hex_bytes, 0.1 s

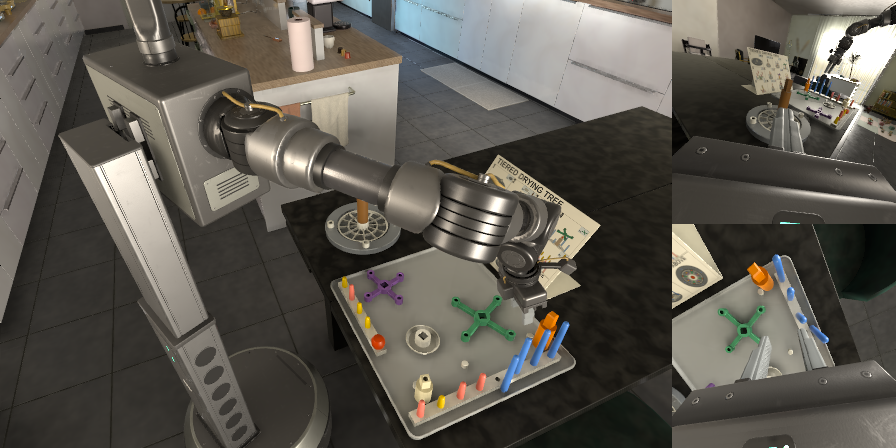R 369 743 578, 24 97 4, 16 0 -99, 38. L -186 765 1267, 88 0 -47, -47 0 -88, 0. Base. Camera 1753, -3 64 77, 100 5 0

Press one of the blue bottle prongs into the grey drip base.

8068548578077FF7FEA6F801802804800800800FEE800800800
